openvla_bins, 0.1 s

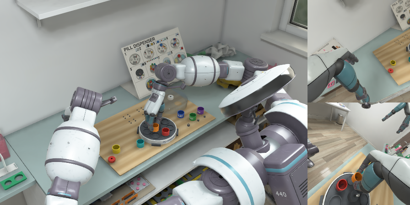R 3 104 1622, 0 80 60, -58 49 -65, 17, tips 22 31 153, 23 82 155, 9 55 79. L -267 118 1289, 0 80 59, 65 45 -61, 119, tips 22 14 152, 30 -130 154, 6 -130 154. Base. Camera 1147, 0 -80 -59

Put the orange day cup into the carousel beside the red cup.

128 132 130 128 128 128 4 128 128 128 128 128 128 128 128 128 128 128 128 128 128 128 255 128 128 128 128 128 128 128 128 128 128 128 128
